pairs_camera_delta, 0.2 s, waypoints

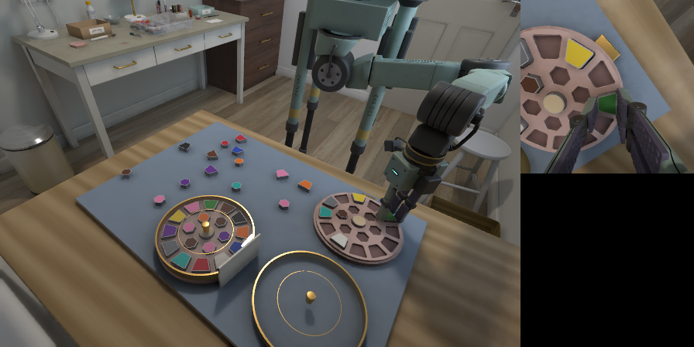R 281 82 588, -6 75 66, 97 -12 23, 24. Base. Camera 1257, 7 -75 -66

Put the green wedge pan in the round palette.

position x=+0 y=+1 z=+1 grip=+15 | base forward=+0 left=+0 turn_left=+0.0
